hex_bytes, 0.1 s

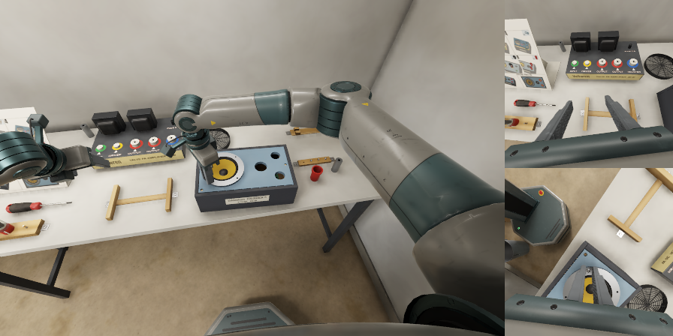R -144 588 422, 0 100 0, -59 0 81, 16. L -479 512 403, -20 82 54, 94 0 35, 78. Base. Camera 723, 0 79 62, 100 0 0

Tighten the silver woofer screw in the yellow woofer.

7FD7FB80080180154BE0A800800800800800800643800800800
